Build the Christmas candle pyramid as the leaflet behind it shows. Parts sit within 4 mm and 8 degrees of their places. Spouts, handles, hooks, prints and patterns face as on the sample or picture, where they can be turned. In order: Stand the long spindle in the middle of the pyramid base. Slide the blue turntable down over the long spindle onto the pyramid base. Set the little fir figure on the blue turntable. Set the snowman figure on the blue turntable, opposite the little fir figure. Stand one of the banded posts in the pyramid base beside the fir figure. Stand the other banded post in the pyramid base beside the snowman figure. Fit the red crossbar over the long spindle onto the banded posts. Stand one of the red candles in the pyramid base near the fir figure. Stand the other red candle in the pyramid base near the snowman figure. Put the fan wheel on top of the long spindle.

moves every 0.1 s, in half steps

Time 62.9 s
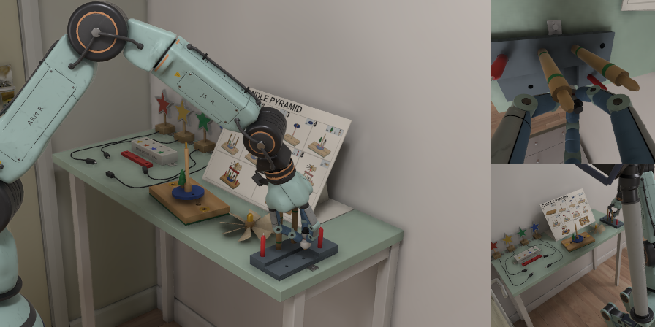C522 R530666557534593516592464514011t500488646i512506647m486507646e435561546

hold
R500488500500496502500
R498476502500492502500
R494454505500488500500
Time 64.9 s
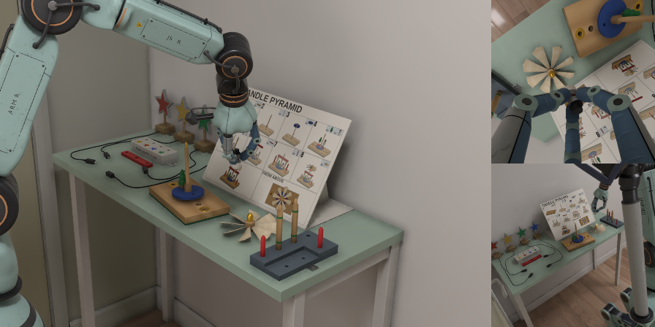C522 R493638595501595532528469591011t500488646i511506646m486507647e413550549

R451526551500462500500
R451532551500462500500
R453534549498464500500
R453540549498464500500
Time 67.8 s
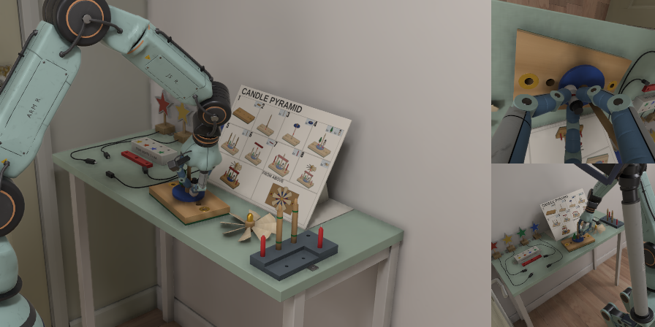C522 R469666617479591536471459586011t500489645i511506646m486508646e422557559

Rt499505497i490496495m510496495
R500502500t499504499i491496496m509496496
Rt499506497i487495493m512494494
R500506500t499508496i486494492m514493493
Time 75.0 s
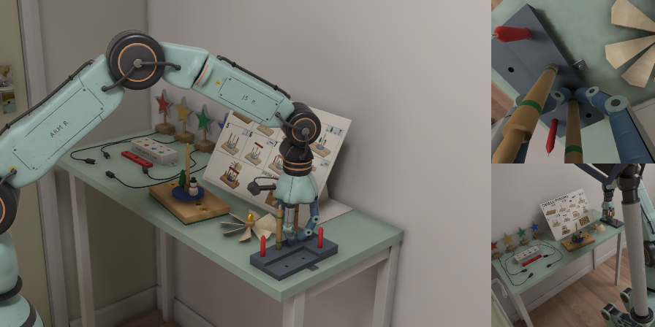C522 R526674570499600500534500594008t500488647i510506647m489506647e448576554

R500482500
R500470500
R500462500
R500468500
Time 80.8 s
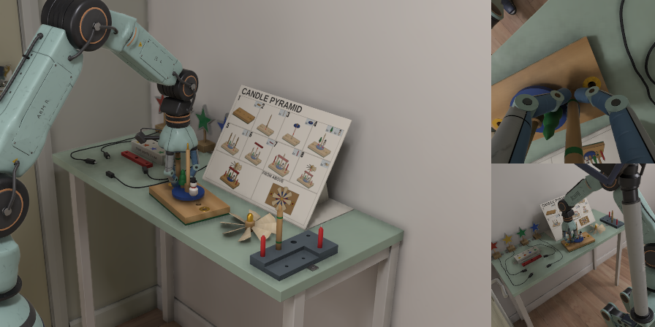C522 R458673636498600500540500592007t500489646i510505646m489506645e418563575

R500530500
R500530500i490494495m510495496
R500530500i489494494m510494495
R500534500
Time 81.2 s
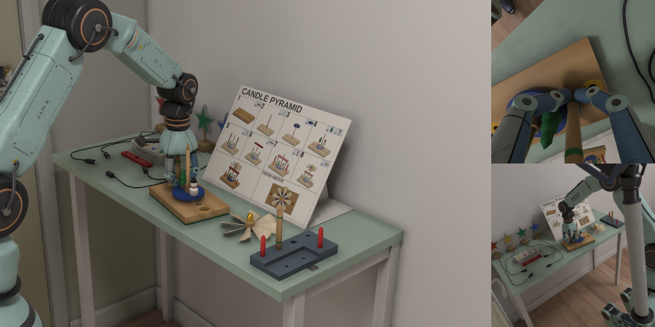C522 R458674636498600501540500592007t500489645i509505646m489506645e418563576

R500536500
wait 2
R500518500t500504499i494497498m505497498
R502504500500500500500t500500501i499500500m501500500
R500492500t500499500i501500500m499500500
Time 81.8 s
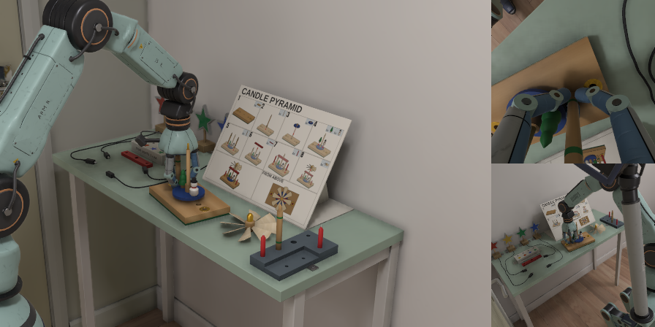C522 R458674636498600500540500592009t500488646i510506646m488507646e418563575

R500482500
R500462500
R500446500
R500440500i498500499m501500499
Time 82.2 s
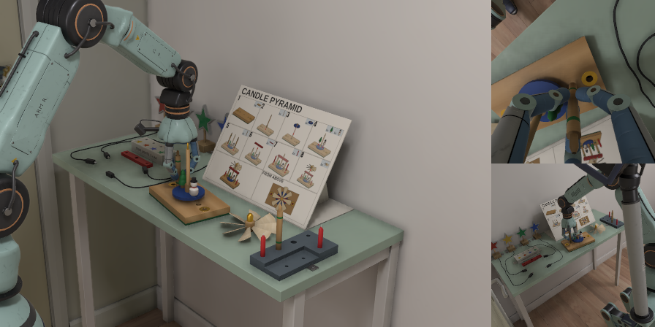C522 R458667636498600501540500592011t500487646i511506646m487507646e416561573

R500438500t500501499
R500438500m502499499
R500438500t500495499i505503499m496502500
R502436498t500491500i508505499m493504500
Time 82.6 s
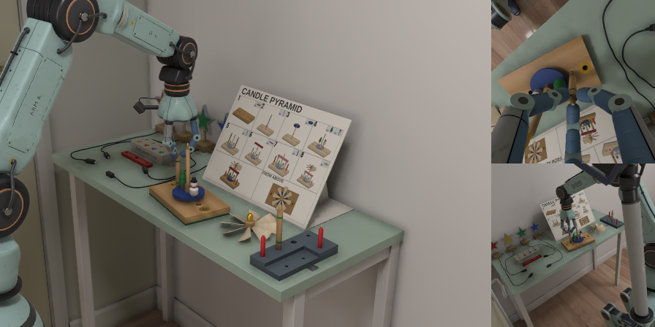C522 R458651636498600501540500592014t500485645i513507645m486508645e413557568

R505432493t500491501i508505500m493504501
R518430480t500495501i505503501m496503501
R530430463500498500500
R546446443t500500501i501500501
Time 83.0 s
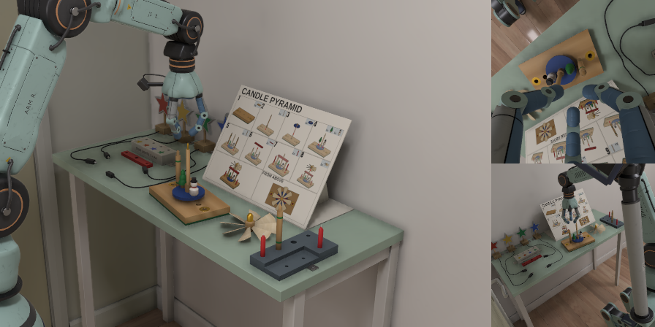C522 R462638631498600501540500592028t500478646i519511646m481511646e411554563

R559470428
R564488421498498498500
R564496419
R564498421
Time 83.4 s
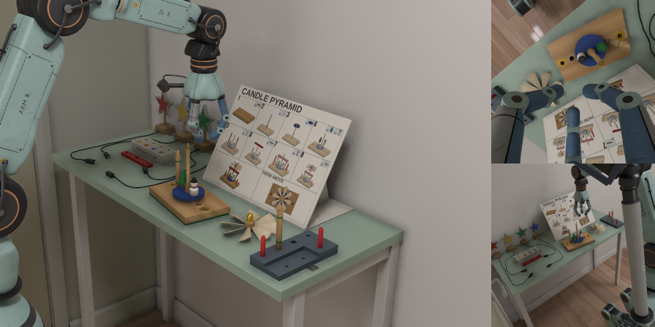C522 R477633612499600501538500592028t500478647i519511646m481511646e412552557

R564500423500498498500
R564504423
R561504425498498500500
R561506427498498500500
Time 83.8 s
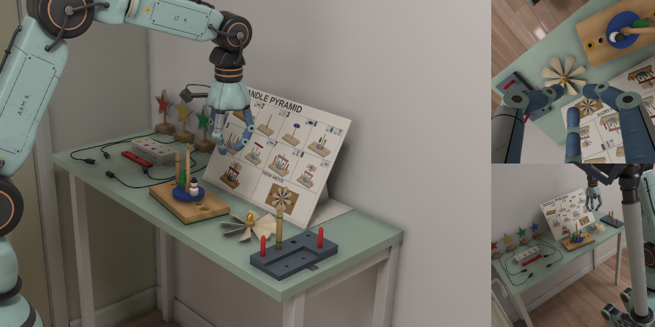C522 R489633597499600501537499593028t500478647i519511646m481511646e416553555

R559510428498498498500
R557510430
R555512432498498498500
R556516434
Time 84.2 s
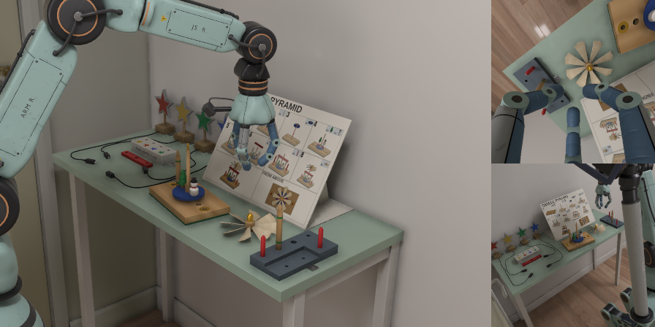C522 R502636581499600501536500593028t500478647i519511646m481511646e422555553

R554516436
R554516434500498498500
R552518436
R541528452
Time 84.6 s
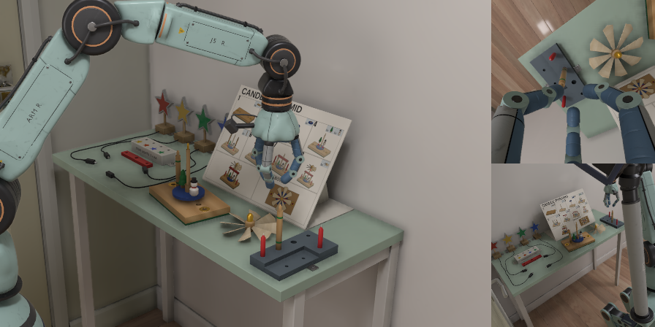C522 R515640566499600501535499594028t500478647i519511646m481511646e430559550

R529536467
R514532482
R504526496
hold
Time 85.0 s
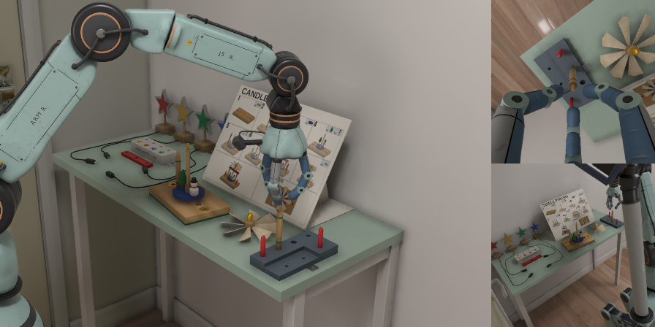C522 R518647563500600501535500594028t500478647i519511646m481511646e435562549

R498504500
hold
hold
R500510502498498500500
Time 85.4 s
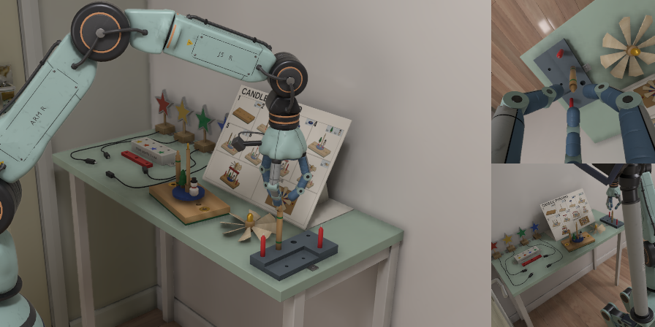C522 R518647562500600500534500594028t500478647i519511646m481511646e434562549

R498524502
R498542502
R500560500
R500572500
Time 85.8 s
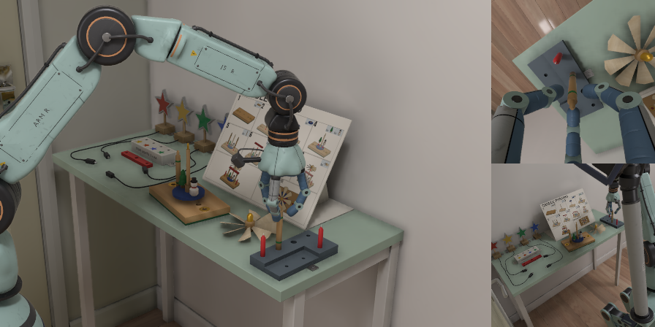C522 R518658563499600500534501594028t500478647i519511646m481511646e437564550

R500574500
R500566498
R500556498
R500542500
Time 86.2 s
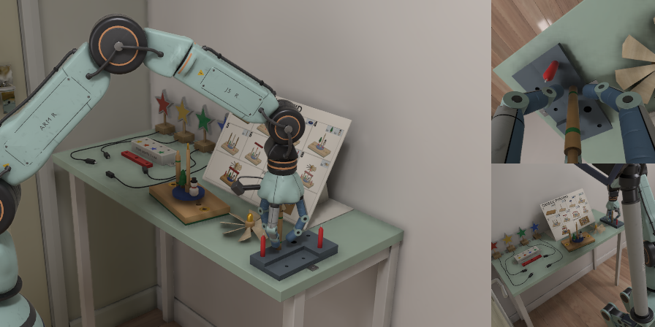C522 R517672563499600500534501594028t500478647i519511646m481511646e441568551

R500526500
hold
R500504500
hold
Rt500505500i496498500m503498500
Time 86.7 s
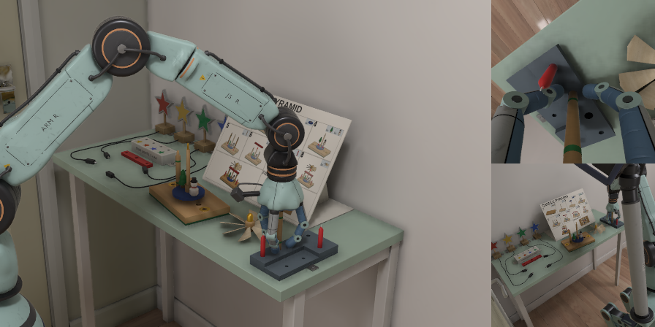C522 R518674563500600500534500594028t500478647i519511646m481511646e442569551

hold
Rt500505500i496498500
Rt500505500i496498500m503498500
Rt500505500i496498500m503498500
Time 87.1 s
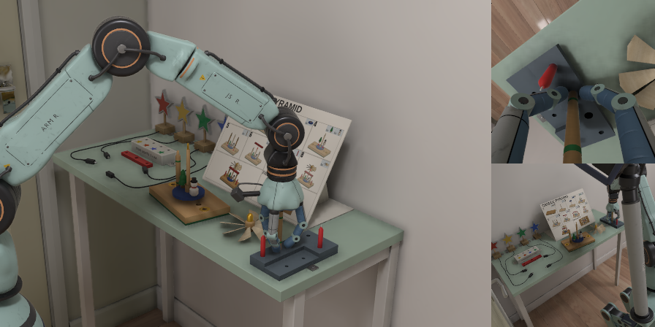C522 R518674563500600500534500594019t500484647i515509647m484509646e442569551

Rt500505500i496497500m503498501
Rt500505500i496497500m503498500
Rt500501500i496497500m504498500
Ri499500500m505497500
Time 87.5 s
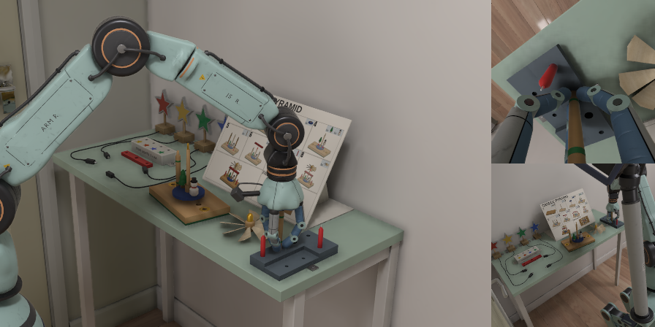C522 R517674563500600500534500594010t500488647i512507647m488507647e442569551

Ri500500499
Rt500505498i495497497m503498498
Rt500509496i490494495m506497495
Rm506496495
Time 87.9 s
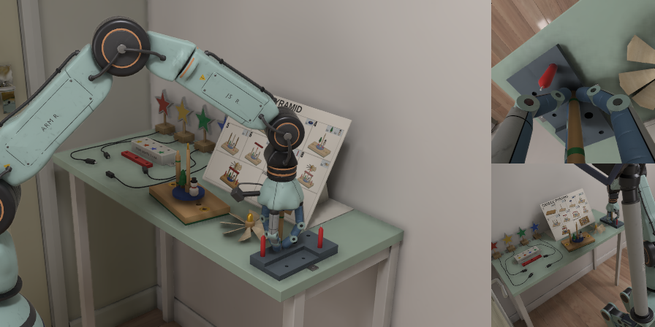C522 R518674563500600500534500594009t500489647i511506647m489506647e442569551

Rm507496496
R500494502
R500486502
R500476500
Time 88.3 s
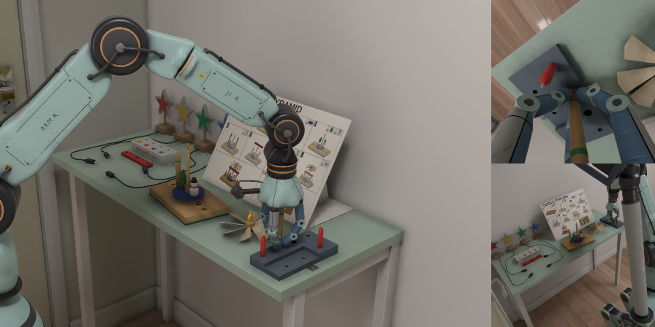C522 R517672563500600500534500594008t500489647i511506647m489506646e442568551

R500466500
R500464500
R500470500
R500484500
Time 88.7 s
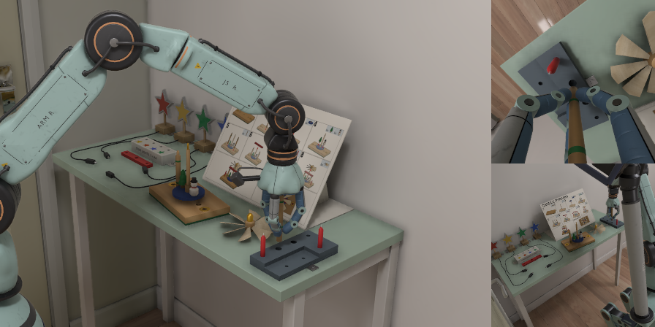C522 R518666563500600500534500594008t500489647i511506647m489506646e439566551

R500494500
hold
hold
R494500505500496500500
